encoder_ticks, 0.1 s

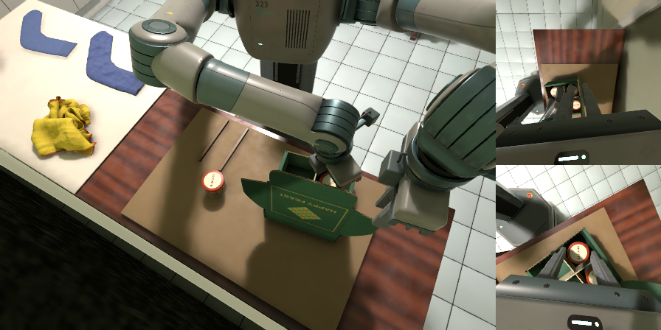R joints 109 -4 -100 79 -60 75 -48, 535 194 89, -12 16 -98, 80 59 0, 62. L joints 119 32 -97 72 111 -106 -58, 670 256 265, -1 0 -100, 99 -15 -1, 22. Torso joints 528. Camera 864 107 746, -44 -17 -88, -22 97 -7
3288,1999,907,2945,1362,2899,1500,62,3406,2415,941,2866,3312,844,1389,22,528

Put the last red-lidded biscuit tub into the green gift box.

3339,2048,899,3016,1372,2905,1580,62,3406,2414,941,2865,3312,844,1389,22,528
